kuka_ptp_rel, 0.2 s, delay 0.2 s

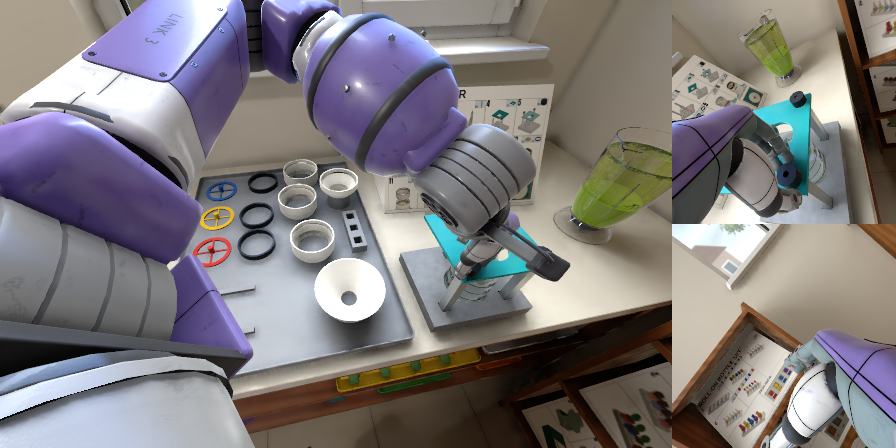R joints -38 16 4 130 66 41 43, 264 -315 94, 98 21 0, 21 -98 0, 96, tips 15 -12 123, 21 106 124, 4 106 125, -13 107 122. L joints 140 45 -118 134 53 -71 97, 455 108 167, 0 -1 -100, -100 3 0, 29, tips 15 -24 124, 24 -68 126, 6 -69 126, -10 -40 66. Torso joints 399. Base. Head 50 46. Camera 148 62 499, 45 53 -72, 76 -65 0

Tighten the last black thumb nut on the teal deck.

R: PTP_REL {A1 0.07, A2 0.00, A3 -0.06, A4 -0.15, A5 -0.05, A6 0.03, A7 0.02}
L: PTP_REL {A1 -2.33, A2 -7.14, A3 2.49, A4 -7.25, A5 10.23, A6 -10.40, A7 17.74}
L: GRIP(29.3)
